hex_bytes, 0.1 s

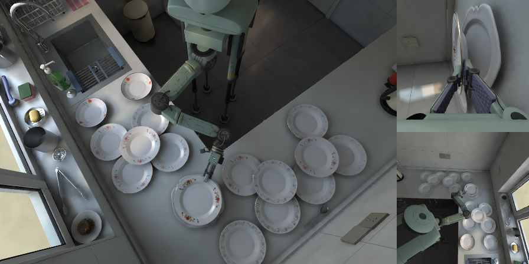R -14 1166 143, -38 33 -86, 13 95 30, 4. Base. Camera 2053, -4 95 32, 100 5 0

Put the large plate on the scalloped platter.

80580880A800800800FFF800800800
